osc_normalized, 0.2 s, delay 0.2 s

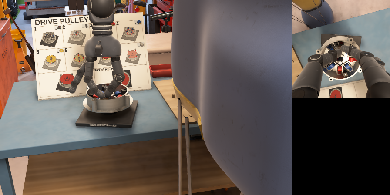R 572 241 94, -16 6 -99, 40 92 -1, 45, tips 0 -10 175, 15 7 176, -15 109 169. Camera -428 410 534, 87 -26 -42, -30 -95 -2

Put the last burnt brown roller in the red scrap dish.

[0.001, -0.002, 0.101, 0.000, 0.000, 0.000, 0.60, 0.000, 0.000, 0.000, 0.000, 0.000, 0.000, 0.000, 0.000, 0.000]
